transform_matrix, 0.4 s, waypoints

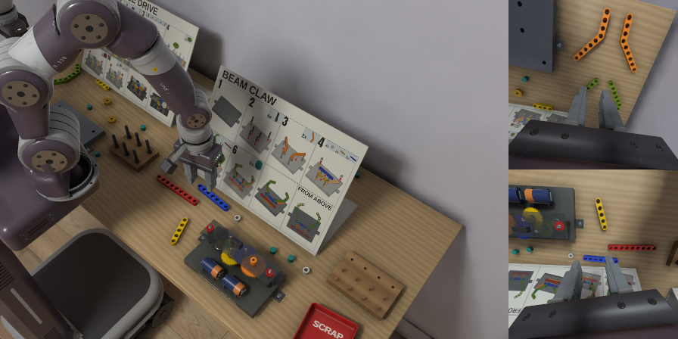R 278 -357 146, -1 -1 -100, -22 98 -1, 40. L 287 372 136, 0 0 -100, -1 100 0, 23. Base. Camera -176 -881 1029, 49 40 -78, 64 -77 0
right matrix: -0.976 -0.220 -0.012 0.278 -0.219 0.976 -0.012 -0.357 0.015 -0.009 -1.000 0.146; gripper: 0.040
left matrix: -1.000 -0.006 -0.002 0.287 -0.006 1.000 -0.003 0.372 0.002 -0.003 -1.000 0.136; gripper: 0.023
base: 0.000 0.000 0.000

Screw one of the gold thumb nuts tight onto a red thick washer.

right matrix: -0.956 -0.293 -0.008 0.309 -0.293 0.956 0.000 -0.208 0.008 0.002 -1.000 0.142
left matrix: -1.000 -0.006 -0.002 0.287 -0.006 1.000 -0.004 0.372 0.002 -0.004 -1.000 0.136
